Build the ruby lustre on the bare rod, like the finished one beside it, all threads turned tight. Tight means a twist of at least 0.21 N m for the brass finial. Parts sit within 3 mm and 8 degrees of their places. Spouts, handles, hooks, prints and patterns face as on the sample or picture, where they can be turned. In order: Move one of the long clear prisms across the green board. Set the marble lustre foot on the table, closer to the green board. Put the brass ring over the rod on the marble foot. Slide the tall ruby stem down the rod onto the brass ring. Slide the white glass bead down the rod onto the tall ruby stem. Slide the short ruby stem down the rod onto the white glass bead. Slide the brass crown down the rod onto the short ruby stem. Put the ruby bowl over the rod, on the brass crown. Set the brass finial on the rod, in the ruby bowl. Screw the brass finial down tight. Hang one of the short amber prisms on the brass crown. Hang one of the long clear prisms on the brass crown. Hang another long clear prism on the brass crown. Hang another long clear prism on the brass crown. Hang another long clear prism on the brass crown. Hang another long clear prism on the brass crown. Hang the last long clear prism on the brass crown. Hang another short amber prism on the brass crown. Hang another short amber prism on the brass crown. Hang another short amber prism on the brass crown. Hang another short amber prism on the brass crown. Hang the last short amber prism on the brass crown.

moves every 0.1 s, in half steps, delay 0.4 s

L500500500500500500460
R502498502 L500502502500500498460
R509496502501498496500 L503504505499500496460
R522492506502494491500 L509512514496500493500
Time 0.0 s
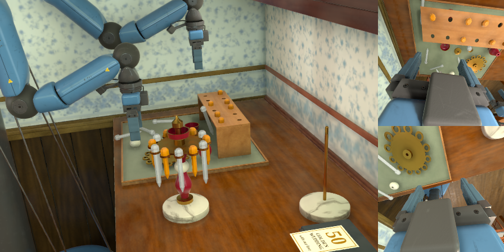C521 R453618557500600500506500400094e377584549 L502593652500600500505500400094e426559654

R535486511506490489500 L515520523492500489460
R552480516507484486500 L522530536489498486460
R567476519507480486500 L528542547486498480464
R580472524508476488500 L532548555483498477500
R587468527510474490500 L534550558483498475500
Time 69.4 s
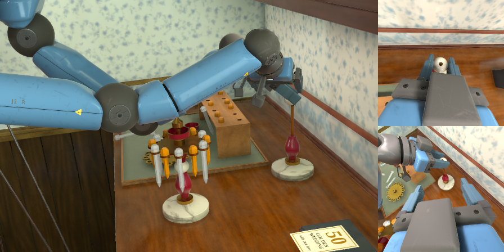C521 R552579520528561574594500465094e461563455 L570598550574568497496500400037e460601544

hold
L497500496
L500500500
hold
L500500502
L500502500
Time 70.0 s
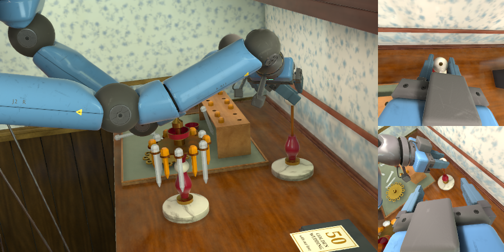C521 R552579520528561574594500465094e461563455 L570598550574568497496500400037e460602544

L498506498
L498506498
hold
hold
L498506500
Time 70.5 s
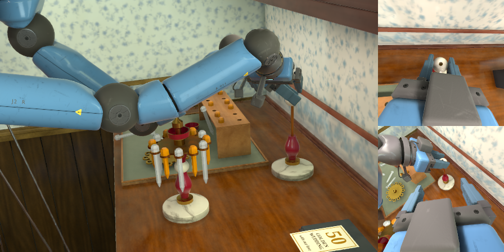C521 R552579520528561574594500465094e461563455 L570599550573568497496500400037e460602544

L498514500
L498530500
L498542498
L498554498
L498560500
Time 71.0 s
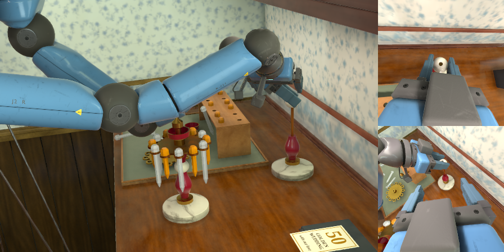C521 R552579520528561574594500465094e461563455 L570600550574568497496500400037e459603544

L498556500
L498546500
L498532498
L498520498
L498510500
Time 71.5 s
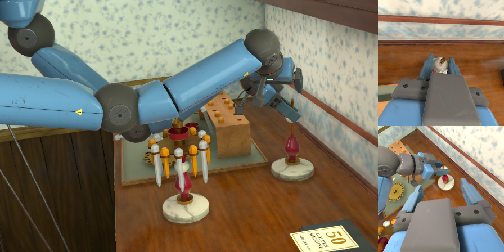C521 R552579520528561574594500465094e461563455 L570613550574568497496500400037e454607543

L498504500500500500512
hold
hold
hold
hold
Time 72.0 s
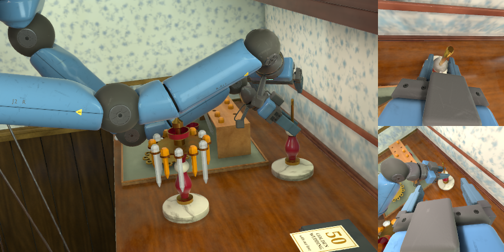C521 R552579520528561574594500465094e461563455 L570622550574568497496500400037e452609543

hold
L494494499
L490488500
L480482500
L470474502
L456470505
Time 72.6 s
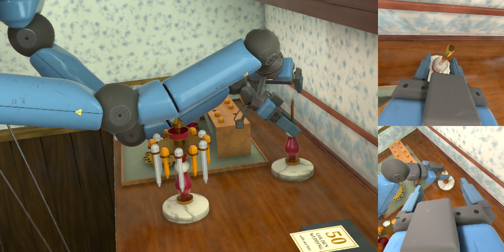C521 R552579520528561574594500465094e461563455 L569622550573568497496500400049e452609543

L444470507498496502524
L433480514498492502500
L422490520498490502500
L414502528499488504500
L408512537499484504500
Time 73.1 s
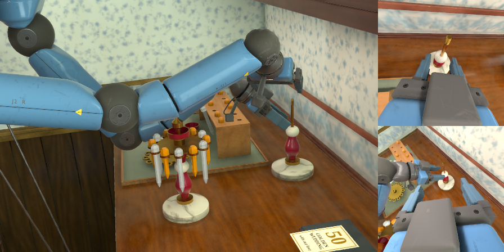C521 R552579520528561574594500465094e461563455 L561615551573568498497500400049e448611543

L407518543499480504500
L408520551499480504500
L414520558497480505500
L417522564497478507500
L421524571499476506500
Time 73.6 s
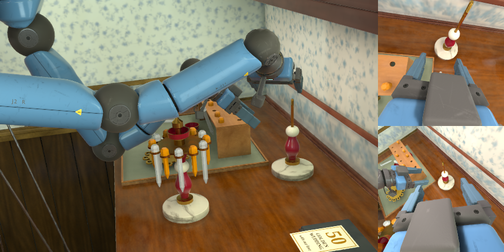C521 R552579520528561574594500465094e461563455 L538615559571570505509499400073e434619543

L424524577499476506500
L428524578497476507500
L433524581497474505500
L435524583497474505500
L437522584499476506500
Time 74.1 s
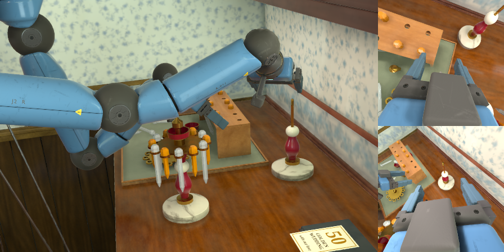C521 R552579520528561574594500465094e461563455 L515621576565573518529498404073e417625543

L442524587499476506500
L447524590497474507500
L456522595497474507500
L467522597499476506500
L479522596499476506500
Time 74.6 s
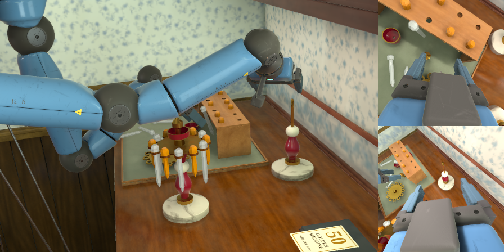C521 R552579520528561574594500465094e461563455 L496627599556577531551497414073e409626543

L487520595499478504500
L496516582499482504500
L501512565499486504500
L503506544500490502500
L503502524500494500500
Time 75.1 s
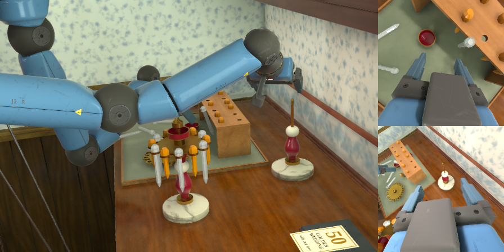C521 R552579520528561574594500465094e461563455 L487634626543581540569499428073e412625550

L500500510
hold
hold
hold
hold
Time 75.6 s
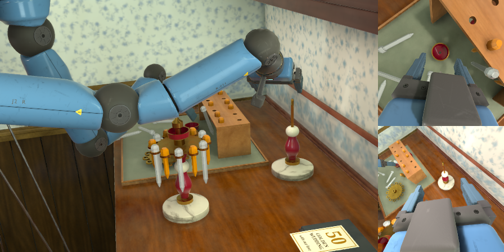C521 R552579520528561574594500465094e461563455 L487637639537582543576499435073e417622559

L505506503
L507514507
L511524512
L513532516
L516534517
L516532517
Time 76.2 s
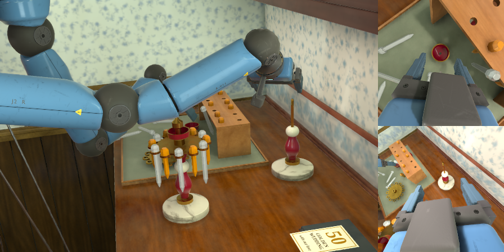C521 R552579520528561574594500465094e461563455 L488638640538582543576499435073e417622559

L511526514
L508518511
L506510507
L503504504
L500502500
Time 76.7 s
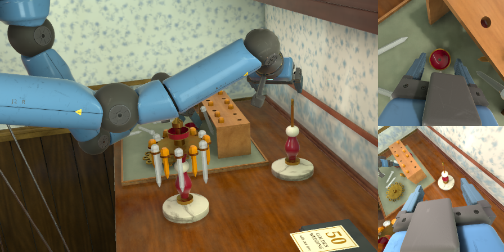C521 R552579520528561574594500465094e461563455 L492647644537582543576499435073e419621561

hold
L500500498500500500468
hold
L498500500
hold
hold
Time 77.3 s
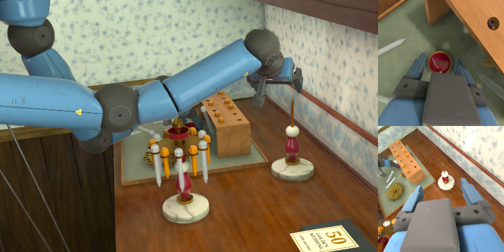C521 R552579520528561574594500465094e461563455 L493649645538582543576499435073e420620562

hold
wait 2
L500492500
L500484500
L497472495
L494464489
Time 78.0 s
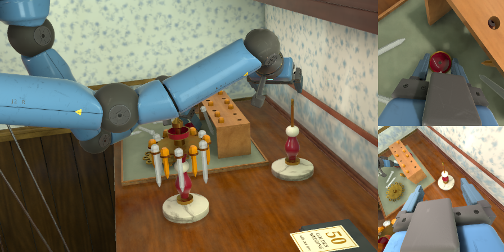C521 R552579520528561574594500465094e461563455 L493649646537582543576499435055e420620562

L493462475
L494466460
L494484452
L496504452
L498522460
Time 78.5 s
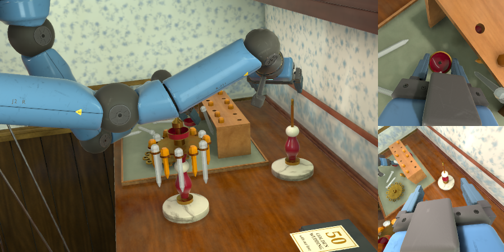C521 R552579520528561574594500465094e461563455 L492642644538582543576499435055e420620562

L500532469
L499532484
L499528494
L500518498
L500512498
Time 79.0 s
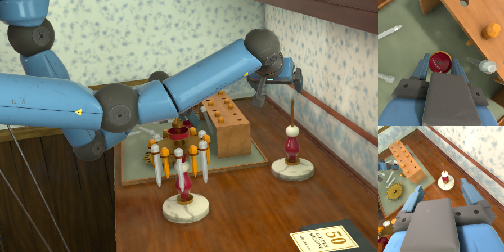C521 R552579520528561574594500465094e461563455 L491643632537582543576499435055e416623555

L500506500
L500504500500500500511
hold
hold
hold
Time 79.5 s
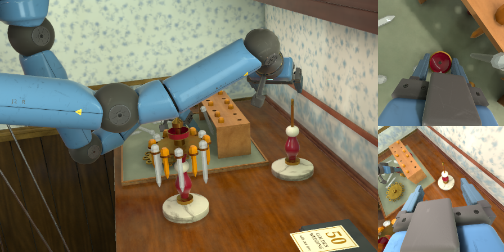C521 R552579520528561574594500465094e461563455 L491649630537582543576499435055e414624552

hold
hold
hold
hold
L498492498
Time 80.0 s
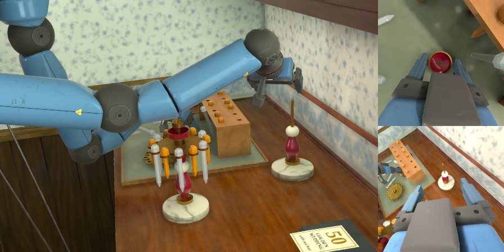C521 R552579520528561574594500465094e461563455 L491649630537582543576499435066e414624552

L495486495
L492476491
L487468488498500500500
L484462491495498497500
L480464500493496493500
L478474513490492490500
L481486526485488487500
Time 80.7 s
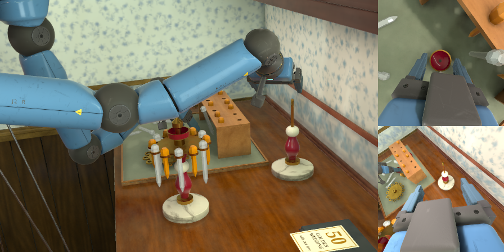C521 R552579520528561574594500465094e461563455 L490645629538582543576499435066e413624552

L484498534480486484500
L488506539476484482482
L493508536476482480500
L496508529476480480500
L501506524476480480500
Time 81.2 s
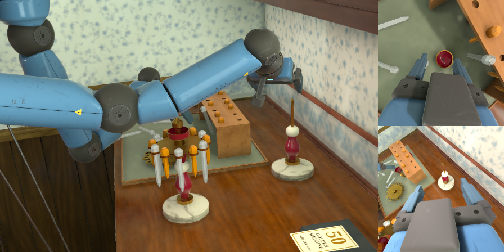C521 R552579520528561574594500465094e461563455 L484638632542583537580485442066e413624554

L504506522474482481500
L506506517474482481500
L507506515474482483500
L509504514474480483500
L513502512474480483500
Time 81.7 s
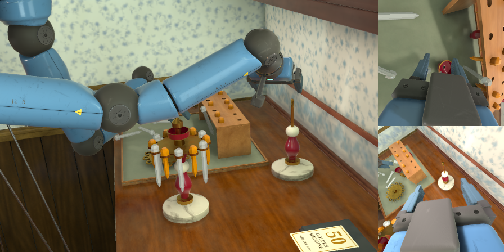C521 R552579520528561574594500465094e461563455 L483641640552582526583459463049e413622562

L512504510474482485500
L512502508474482485500
L512500508473480485500
L514502507473480485500
L514502507473482485500
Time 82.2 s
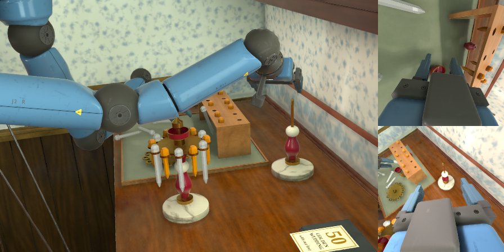C521 R552579520528561574594500465094e461563455 L486642645562577515579439492048e414620567

L513500505473482485500
L513498505473480485500
L513500505473480485500
L513500505473482487500
L513498505471482488500
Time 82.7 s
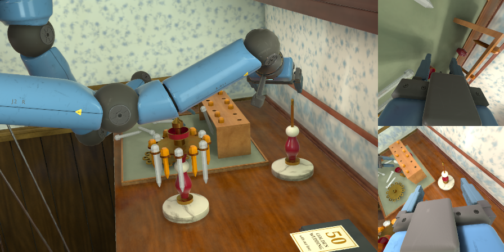C521 R552579520528561574594500465094e461563455 L490643647570571508568430523048e415618572

L513498505471482488500
L513500505471482488500
L515500505471480486500
L515498503471480486500
L513498503473482487500
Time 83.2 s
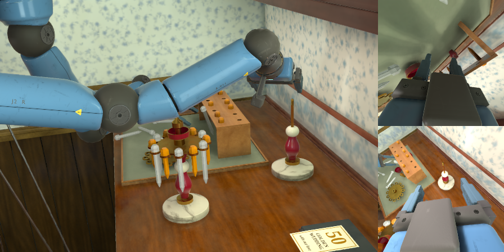C521 R552579520528561574594500465094e461563455 L494643648578563503552433553048e415617574

L513498503473484487500
L515500503471482488500
L515500503469482488500
L515502501469482488500
L514502499471482488500
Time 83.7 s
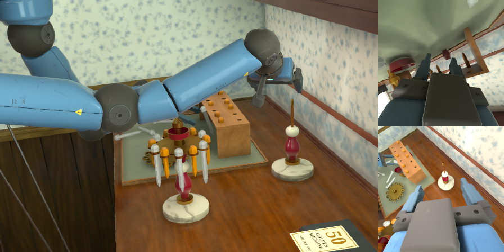C521 R552579520528561574594500465094e461563455 L498643650585553501532447578048e415616576

L516504497471484488500
L518502496471484488500
L517504494471484488500
L517506492471484489500
L515504493476486491500
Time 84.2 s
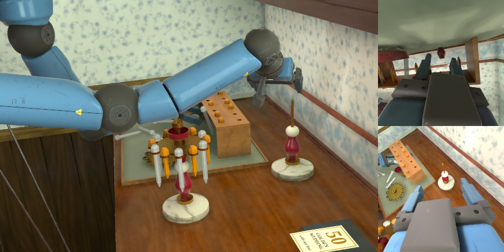C521 R552579520528561574594500465094e461563455 L502643650590543502512470595048e416616576

L513502493482490491500
L509502494487492495500
L505500497493496497500
L502500498498498498500
hold
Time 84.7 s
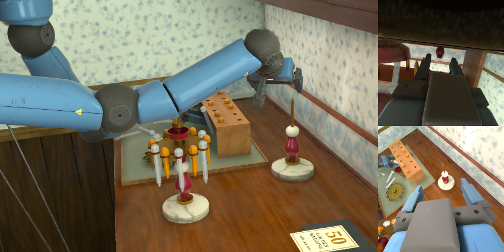C521 R552579520528561574594500465094e461563455 L507645648594534505497495600048e416616574

hold
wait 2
L506500501
L519502502
L535504503
L550504504
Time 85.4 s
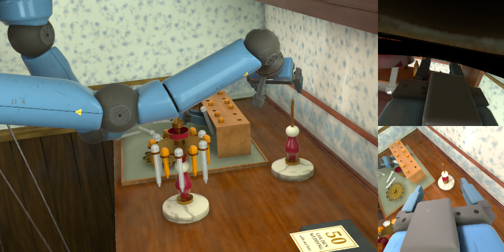C521 R552579520528561574594500465094e461563455 L508645648594532506493500600048e416617573

L556506505
L556508505
L550506504
L539504502
L529502500
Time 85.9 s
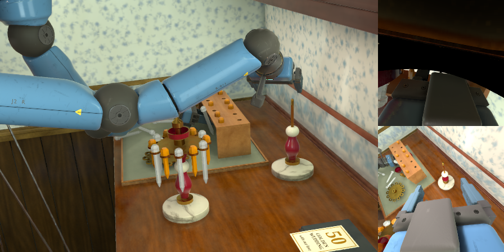C521 R552579520528561574594500465094e461563455 L517646648594532506494500600048e420614576

L521502502
L515500501
L508500500
hold
hold
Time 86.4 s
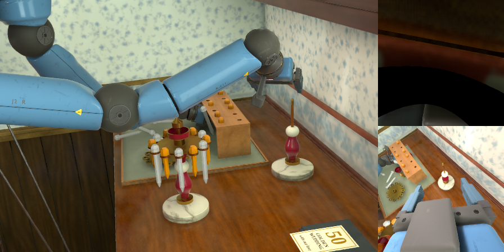C521 R552579520528561574594500465094e461563455 L529648649594532506494500600048e429608582

L500498500500500500468
hold
hold
hold
hold
hold
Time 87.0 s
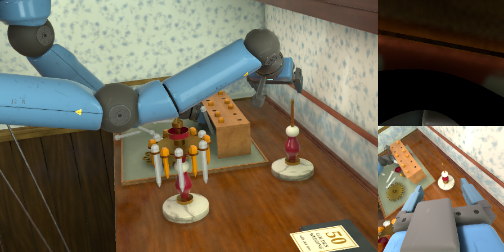C521 R552579520528561574594500465094e461563455 L531648649594532506493500600048e430607583

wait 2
L498498500
L494496499
L487494498
L479492498
L471492498
L465492497
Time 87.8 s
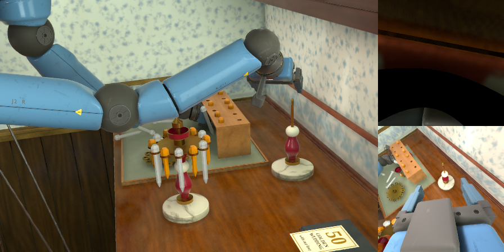C521 R552579520528561574594500465094e461563455 L530648649594532506494500600030e430607583

L458494496
L456494497
L457496499
L458496496
L458496496
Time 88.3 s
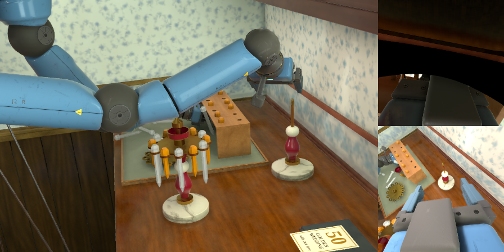C521 R552579520528561574594500465094e461563455 L523646649594533506493500600030e426611580

L458496496
L456496497
L456496497
L458494494
L462488491500502500500
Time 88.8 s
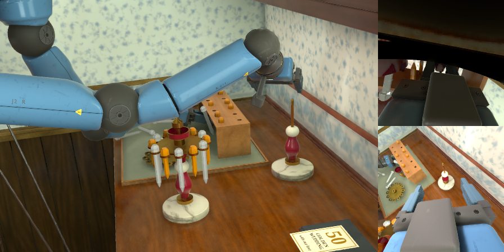C521 R552579520528561574594500465094e461563455 L511645648594533506493500600030e418616575

L468476484
L477460476500502502500
L487442464500506502500
L495428454498508502500
L501420447499508504500
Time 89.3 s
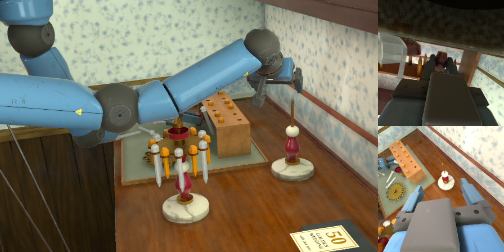C521 R552579520528561574594500465094e461563455 L500643646594533506494500600030e412619570

L508416441501508504500
L516418440500508502500
L522420438500508502500
L528426435501508504500
L533430432501508504500
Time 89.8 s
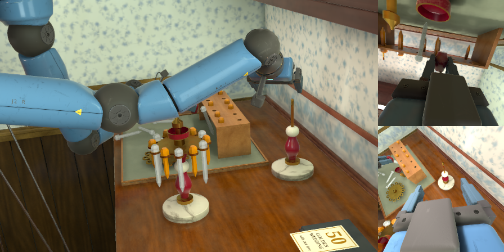C521 R552579520528561574594500465094e461563455 L497625635593536501499500600030e410622564

L541436428500508502500
L545442428500508502500
L550448427500510502500
L554456426500510502500
L558464423500508500500
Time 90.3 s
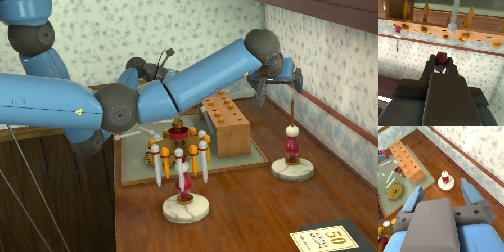C521 R552579520528561574594500465094e461563455 L505604616592539495506499600030e413622562

L559470421500506500500
L561474420500506500500
L561478420502506498500
L563484420502506498500
L565488419499506496500
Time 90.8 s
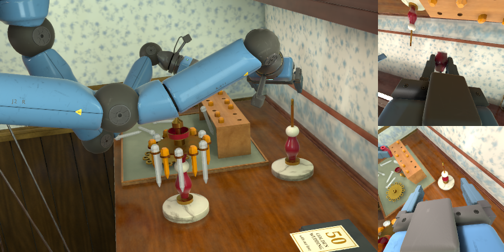C521 R552579520528561574594500465094e461563455 L520592595590541488514499599030e422620561

L568488423499506496500
L571490428499506496500
L574492432497504495500
L577494437497504495500
L578494443497504495500
